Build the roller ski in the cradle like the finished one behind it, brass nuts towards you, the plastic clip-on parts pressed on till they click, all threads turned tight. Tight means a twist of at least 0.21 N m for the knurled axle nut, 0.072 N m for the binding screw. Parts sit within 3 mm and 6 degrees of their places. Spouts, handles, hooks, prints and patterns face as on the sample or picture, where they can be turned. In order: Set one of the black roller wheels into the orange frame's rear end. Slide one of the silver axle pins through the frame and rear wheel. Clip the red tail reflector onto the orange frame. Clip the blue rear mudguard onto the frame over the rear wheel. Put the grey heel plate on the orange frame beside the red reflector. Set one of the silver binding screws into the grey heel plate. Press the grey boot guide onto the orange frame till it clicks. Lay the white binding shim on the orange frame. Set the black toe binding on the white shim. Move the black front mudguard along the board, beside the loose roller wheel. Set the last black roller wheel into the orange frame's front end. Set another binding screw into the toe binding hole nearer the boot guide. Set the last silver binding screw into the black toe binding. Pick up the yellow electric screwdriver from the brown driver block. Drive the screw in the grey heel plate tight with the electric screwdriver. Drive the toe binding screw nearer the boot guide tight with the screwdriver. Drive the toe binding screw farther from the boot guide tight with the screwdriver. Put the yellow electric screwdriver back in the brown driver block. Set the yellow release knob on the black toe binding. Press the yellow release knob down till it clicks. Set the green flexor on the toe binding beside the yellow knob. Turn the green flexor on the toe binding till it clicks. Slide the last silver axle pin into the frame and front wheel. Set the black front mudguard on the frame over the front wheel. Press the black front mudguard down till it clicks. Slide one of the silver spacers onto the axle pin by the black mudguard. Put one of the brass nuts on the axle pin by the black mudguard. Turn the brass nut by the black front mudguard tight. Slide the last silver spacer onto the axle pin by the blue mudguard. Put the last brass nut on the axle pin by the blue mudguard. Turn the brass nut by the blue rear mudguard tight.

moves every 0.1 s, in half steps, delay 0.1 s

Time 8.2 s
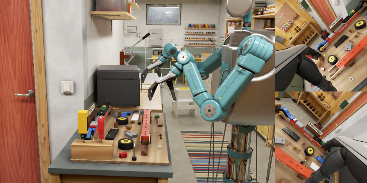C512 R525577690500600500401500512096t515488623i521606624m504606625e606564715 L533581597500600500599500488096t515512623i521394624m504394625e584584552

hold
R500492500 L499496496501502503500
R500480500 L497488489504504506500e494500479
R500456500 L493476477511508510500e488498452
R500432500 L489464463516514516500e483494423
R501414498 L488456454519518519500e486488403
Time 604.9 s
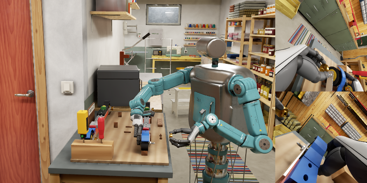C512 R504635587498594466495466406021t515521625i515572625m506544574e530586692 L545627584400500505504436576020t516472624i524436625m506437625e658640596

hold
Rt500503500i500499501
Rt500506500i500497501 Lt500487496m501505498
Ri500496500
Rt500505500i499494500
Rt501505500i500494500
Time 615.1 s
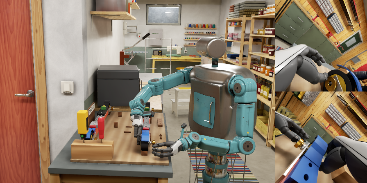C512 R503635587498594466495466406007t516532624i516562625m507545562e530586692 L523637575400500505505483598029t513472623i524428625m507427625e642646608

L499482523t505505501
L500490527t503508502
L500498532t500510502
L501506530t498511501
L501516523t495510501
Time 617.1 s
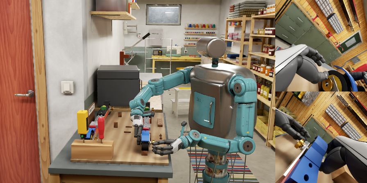C512 R503635587498594466495466406007t516532624i516562625m507545562e530586692 L523635576400500505505484599027t516470623i524428625m507427625e642646608

L500498532t502509502e500504513
L499506529t499510502
L501516521t497508501
L503518518t495506500
L503514518t494504500
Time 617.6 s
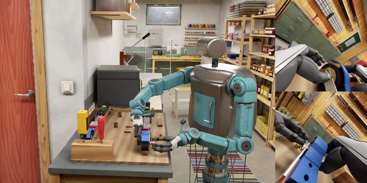C512 R504635587498594466495466406007t516532624i516562625m507545562e530586692 L523635583400500505505483598038t521480625i524428625m507427625e642647612

L501504515t495501499
L501498511t497498499
Lt499497499
Lt500497500
hold
hold
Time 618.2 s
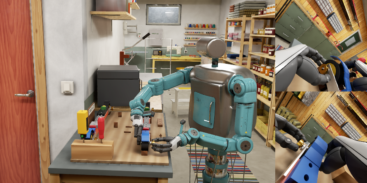C512 R504635587498594466495466406007t516532624i516562625m507545562e530586692 L524636586400500505505483598037t515479624i524428625m507427625e642647615

L504500499
L505500497
L505502491
L502504486
L500510487
L499518489
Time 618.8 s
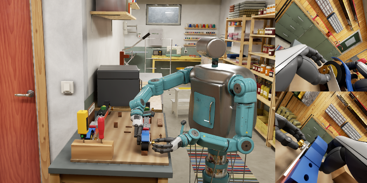C512 R504635587498594466495466406007t516532624i516562625m507545562e530586692 L524637584400500505505483598037t515480624i524428625m507427625e643647614

L500520487
L500516481t499496499
L500510475t499494499
L499502470t500492499e500494475
L500494473t502490499
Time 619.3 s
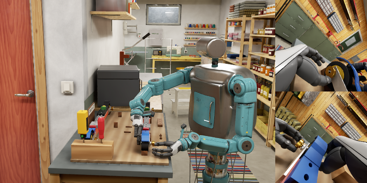C512 R503635588498594466495466406007t516532624i516562625m507545562e530586692 L524641581400500506506483598042t513484624i524428625m507427625e643647614

L499486477
L499478485t505492500
L500474494t506495500e497498491
L501474504t507499501e496500499
L500478513t506503501
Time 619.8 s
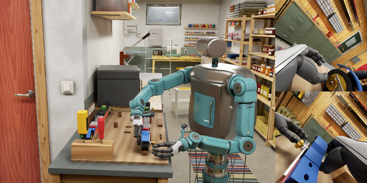C512 R503635587498594466495466406007t516532624i516562625m507545562e530586692 L524638575400500505505483598029t512472623i524428625m507427625e643646609

L499482521t505506501
L500488525t503508501
L501498530t501510501
L501508530t499511501
L501516523t496510501
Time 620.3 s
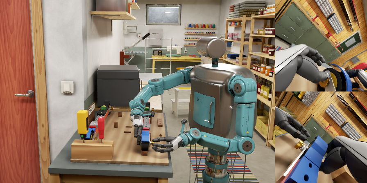C512 R504635587498594466495466406007t515532624i516562625m507545562e530586692 L524634580400500505505483598030t521473624i524428625m507427625e642646611

L501522517t494508501
L500526506t493505501
L501524498t495502500
L501522490t497498500
L500516481t499496499
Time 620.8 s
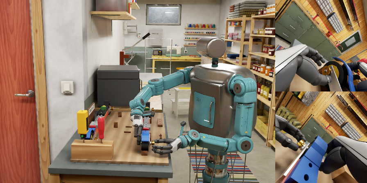C512 R504635587498594466495466406007t516532624i516562625m507545562e530586692 L524638583400500505505483598042t515484625i524428625m507427625e643647616

L499510477t500495499e500498481
L500502473t500493499
L500494473t502491499
L500486475t503490500
L499480483t506490500
